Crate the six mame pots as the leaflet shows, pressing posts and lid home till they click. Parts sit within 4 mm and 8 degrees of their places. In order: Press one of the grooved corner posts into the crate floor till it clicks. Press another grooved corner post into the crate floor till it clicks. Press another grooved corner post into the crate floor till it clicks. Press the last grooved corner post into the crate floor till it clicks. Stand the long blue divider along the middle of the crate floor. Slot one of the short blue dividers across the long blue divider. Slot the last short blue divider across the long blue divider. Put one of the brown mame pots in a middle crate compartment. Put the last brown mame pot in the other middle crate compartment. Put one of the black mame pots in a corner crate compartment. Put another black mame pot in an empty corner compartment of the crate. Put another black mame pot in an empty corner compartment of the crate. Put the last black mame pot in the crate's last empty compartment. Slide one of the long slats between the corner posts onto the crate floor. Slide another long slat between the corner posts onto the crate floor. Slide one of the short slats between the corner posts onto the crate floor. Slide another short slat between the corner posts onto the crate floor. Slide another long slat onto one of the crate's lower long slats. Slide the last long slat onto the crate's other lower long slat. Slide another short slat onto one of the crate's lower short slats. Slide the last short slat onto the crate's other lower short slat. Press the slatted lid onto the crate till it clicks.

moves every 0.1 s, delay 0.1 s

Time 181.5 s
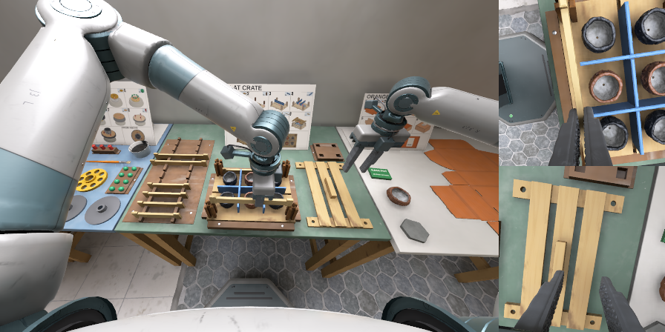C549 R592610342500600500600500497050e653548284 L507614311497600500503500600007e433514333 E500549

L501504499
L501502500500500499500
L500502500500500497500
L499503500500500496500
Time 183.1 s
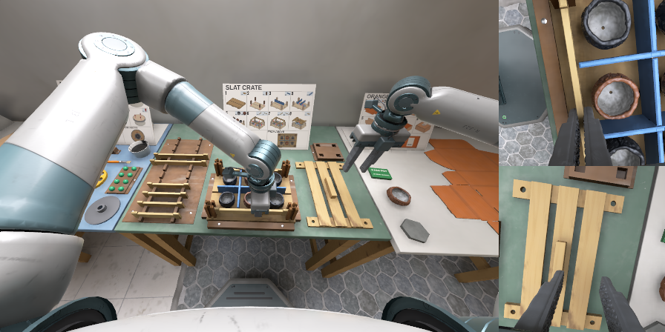C549 R592610342500600500600500497050e653548284 L507633311500600500502500600007e435527336 E500549

L499506499
L499503499
hold
hold
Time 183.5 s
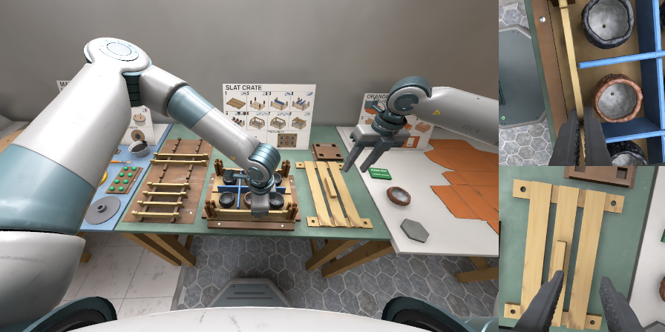C549 R592610342500600500600500497050e653548284 L507634311500600500502500600007e435529337 E500549

L499499499
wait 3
L499499499500500500510
L499500499500500500506
L499499499
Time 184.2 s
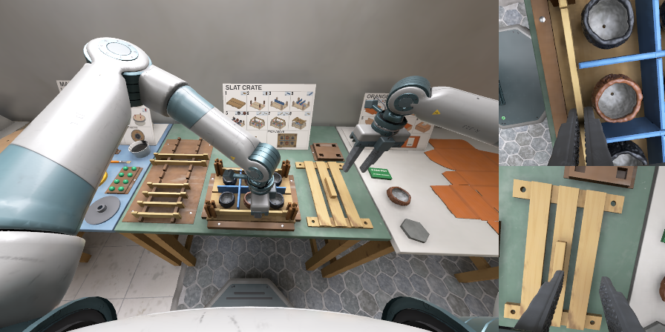C549 R592610342500600500600500497050e653548284 L507634311500600500502500600017e435529337 E500549

L499492499
L499481499
L497465499
L494451499
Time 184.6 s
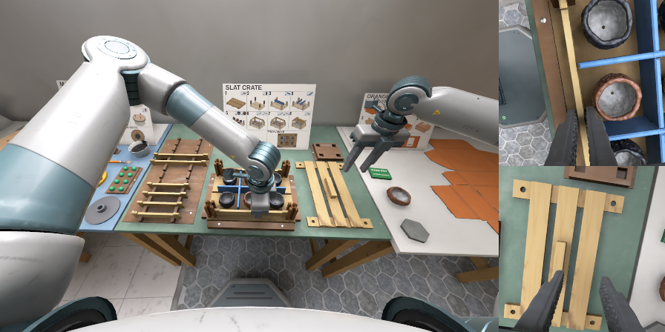C549 R592610342500600500600500497050e653548284 L507632311500600500502500600013e435528336 E500549

L483444499e473460487
L469445499500500500517e458461484
L453456499e445468481
L441469499
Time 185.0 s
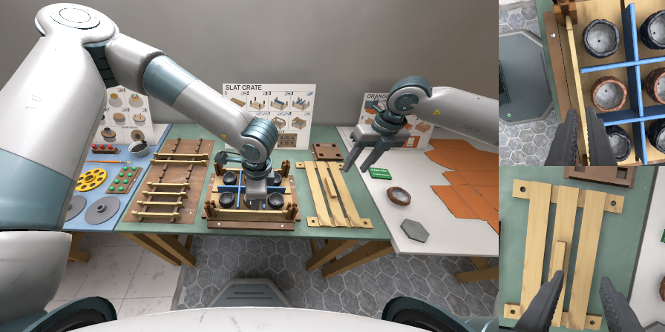C549 R592610342500600500600500497050e653548284 L503616311501600500502500600019e427516333 E500549

L433483499
L430492499
L429497499e424504470
L429499499e424507465
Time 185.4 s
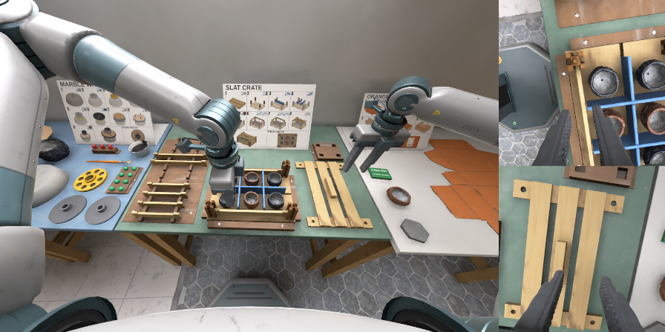C549 R592610342500600500600500497050e654548284 L483608311501600500502500600030e404511325 E500549

L429499499e424508459
L428500498e425513454
L428501499e427516448
L428503499e430520443
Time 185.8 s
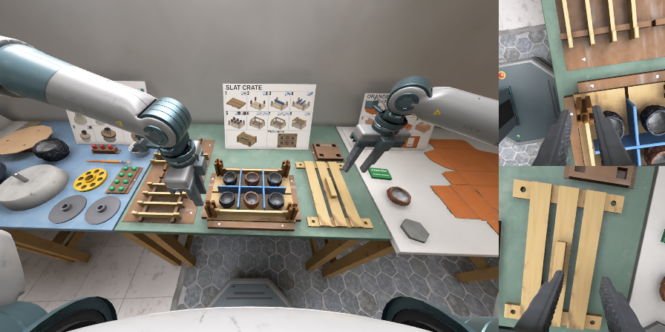C549 R592610342500600500600500497050e654548284 L460608312501600500502500600030e379514312 E500549

L428506499e435523439
L429508499
L433513499
L439518499
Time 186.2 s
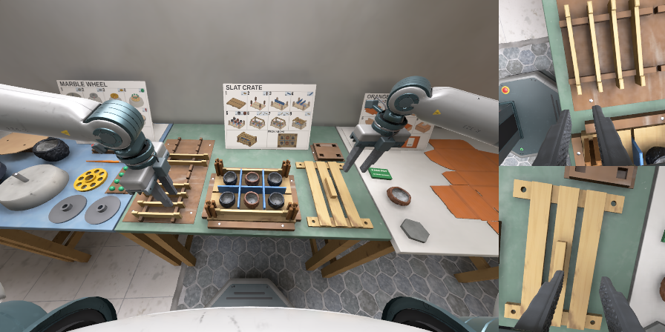C549 R592610342500600500600500497050e654548284 L437610312501600500502500600030e356521292 E500549

L454522500
L470522500
L484516500
L493509499
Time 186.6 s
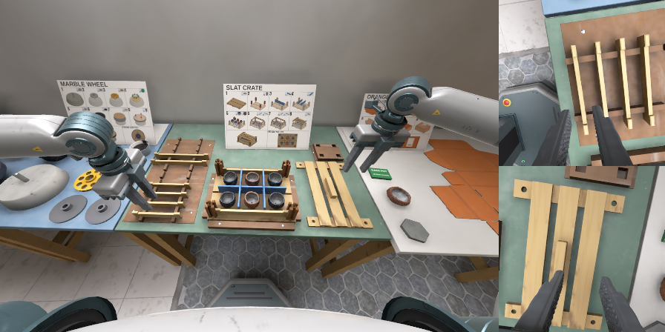C549 R592610342500600500600500497050e654548284 L421616312501600500502500600030e345531277 E500549

L498503499
hold
hold
hold
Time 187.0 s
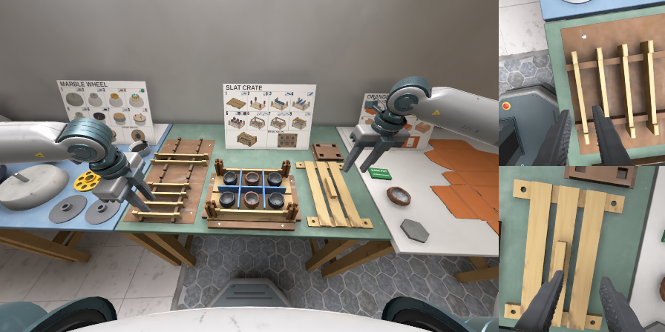C549 R592610342500600500600500497050e654548284 L419619312500600500502500600030e344533276 E500549

hold
hold
L501500499
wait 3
L503507499
L505516499e506501512
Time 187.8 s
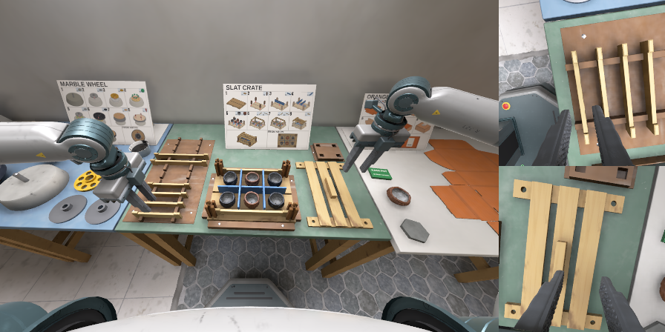C549 R592610342500600500600500497050e654548284 L419619312500600500502500600030e344533276 E500549

L507528498500500501500
L508536499
L507540498e507522519
L505539499e506528515
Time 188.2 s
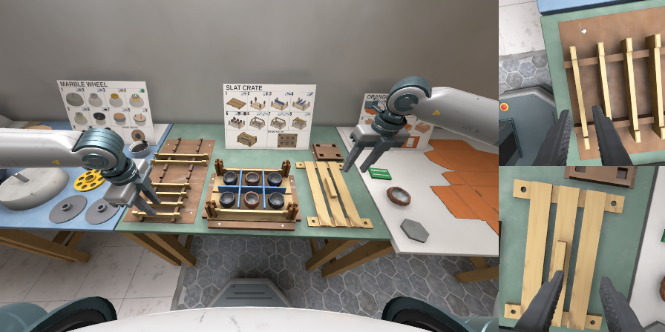C549 R592610342500600500600500497050e654548284 L421626312500600500502500600030e346534281 E500549

L502533499
L501524499
L500514499
hold
